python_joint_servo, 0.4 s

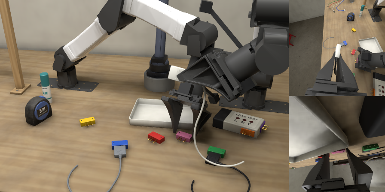R joints 72 52 55 73 127 88, 275 134 14, 57 -19 -80, 29 96 -2, 51. L joints -1 10 92 70 38 76, 389 146 228, 10 -78 -61, -94 13 -33, 10. Camera 1087 266 554, -85 -25 -47, -27 96 -2
right.servo_j([1.249, 0.915, 0.956, 1.270, 2.212, 1.537])
right.gripper.move(0.051)
left.servo_j([-0.019, 0.168, 1.611, 1.220, 0.667, 1.325])
left.gripper.move(0.010)

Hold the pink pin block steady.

right.servo_j([1.249, 0.915, 0.956, 1.262, 2.215, 1.548])
right.gripper.move(0.035)
left.gripper.move(0.005)
